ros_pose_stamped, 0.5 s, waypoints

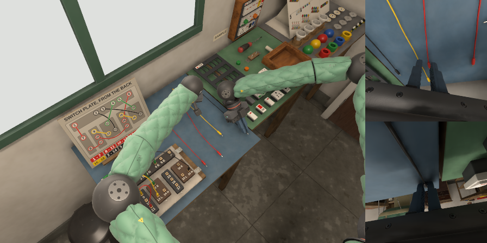R 624 -361 16, -71 0 -70, 0 -100 0, 8. L 875 -223 77, 26 -15 -95, 51 86 0, 17. Base. Camera 394 245 1028, 38 -35 -86, -66 -75 2
right_pose: {position: {x: 0.6242, y: -0.3614, z: 0.0155}, orientation: {x: -0.922, y: 0.002, z: 0.386, w: 0.001}}
right_gripper: {position: 0.0082}
left_pose: {position: {x: 0.8750, y: -0.2225, z: 0.0771}, orientation: {x: 0.263, y: 0.953, z: -0.039, w: 0.146}}
left_gripper: {position: 0.0172}
base: {forward: 0.0000, left: 0.0000, turn_left: 0.000}

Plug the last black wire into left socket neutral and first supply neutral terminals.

right_pose: {position: {x: 0.6253, y: -0.3571, z: 0.0295}, orientation: {x: -0.926, y: -0.001, z: 0.378, w: 0.000}}
right_gripper: {position: 0.0003}
left_pose: {position: {x: 0.8752, y: -0.2253, z: 0.0771}, orientation: {x: 0.263, y: 0.953, z: -0.039, w: 0.145}}
